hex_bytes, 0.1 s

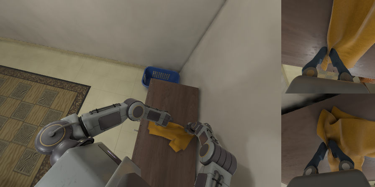R 354 815 27, 0 100 0, -24 0 -97, 3. L 131 814 82, 0 100 0, -23 0 -97, 4. Base. Head 37 69. Camera 846, 0 93 36, 100 0 0

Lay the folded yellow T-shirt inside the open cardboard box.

7F083B737805802811FFF7F882E73680780681CFFF800800800800800
